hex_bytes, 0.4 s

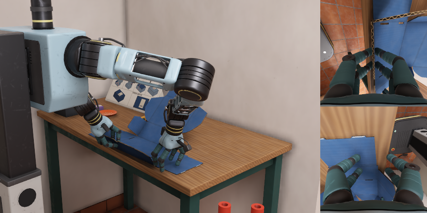R 25 582 1284, -16 97 20, -76 1 -65, 56, tips 19 -36 131, 19 36 132, -19 36 131, -19 -36 131. L -185 569 1449, 43 82 37, 63 -57 53, 0, tips 19 7 130, 19 -6 130, -19 -4 130, -19 8 130. Base. Camera 611, 0 28 96, 100 0 0

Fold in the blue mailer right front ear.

63773C838800800800803800800800800800800800800800800800800800800800800800800FFF800800800800800800800800800800800800800800800
